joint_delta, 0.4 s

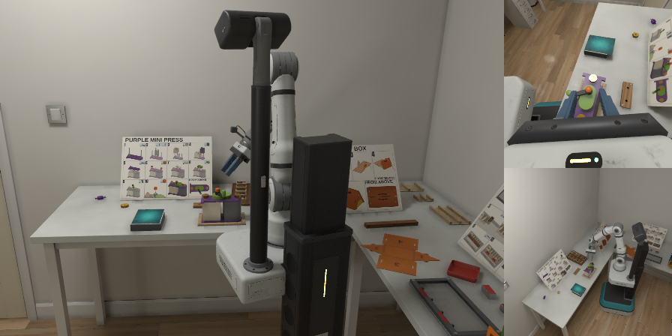R joints 10 8 131 49 62 46, 419 84 209, 0 68 -74, 100 2 1, 42. Torso joints 443. Base. Camera -1053 566 711, 88 -36 -30, -37 -93 1

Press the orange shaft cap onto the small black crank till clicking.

R601500450482635475538 B500500500
